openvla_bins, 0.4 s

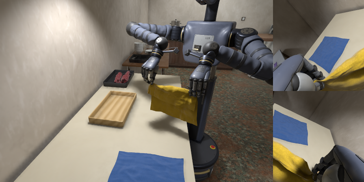R 81 -49 883, -3 92 39, -61 30 -74, 0, tips 14 38 123, 21 48 125, 2 47 125, -13 47 122, -27 49 109. L 265 12 756, -3 92 40, 61 -30 74, 0, tips 15 -39 124, 23 -51 126, 4 -50 125, -13 -47 122, -28 -49 109. Base. Camera 1409, -1 -90 -44

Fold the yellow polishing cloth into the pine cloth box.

128 128 128 128 128 128 0 128 128 128 128 128 128 128 128 128 128 128 128 128 128 128 128 128 128 127 128 129 0 128 128 128 128 128 128 128 128 128 128 128 128 128 128 128 131 128 175
